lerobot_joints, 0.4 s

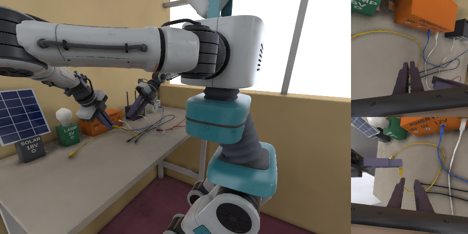R joints 90 38 -106 111 -92 30 74, 451 35 112, 17 70 -70, 1 -71 -70, 25. L joints 92 52 -108 100 -68 43 51, 502 124 84, 15 -57 -81, 21 -78 59, 6. Torso joints 298. Base. Camera -94 585 352, 46 -84 -30, -87 -48 2
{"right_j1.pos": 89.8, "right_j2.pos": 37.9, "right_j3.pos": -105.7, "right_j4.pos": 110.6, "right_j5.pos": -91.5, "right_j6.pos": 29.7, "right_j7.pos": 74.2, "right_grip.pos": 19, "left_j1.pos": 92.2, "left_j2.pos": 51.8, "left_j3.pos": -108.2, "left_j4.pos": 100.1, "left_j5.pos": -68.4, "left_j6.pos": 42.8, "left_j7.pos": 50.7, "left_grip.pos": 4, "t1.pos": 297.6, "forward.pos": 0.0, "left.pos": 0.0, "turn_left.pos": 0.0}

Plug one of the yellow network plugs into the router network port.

{"right_j1.pos": 89.8, "right_j2.pos": 38.0, "right_j3.pos": -105.7, "right_j4.pos": 110.5, "right_j5.pos": -91.3, "right_j6.pos": 29.7, "right_j7.pos": 73.9, "right_grip.pos": 19, "left_j1.pos": 83.2, "left_j2.pos": 44.8, "left_j3.pos": -98.9, "left_j4.pos": 90.6, "left_j5.pos": -55.2, "left_j6.pos": 48.3, "left_j7.pos": 27.4, "left_grip.pos": 0, "t1.pos": 297.6, "forward.pos": 0.0, "left.pos": 0.0, "turn_left.pos": 0.0}
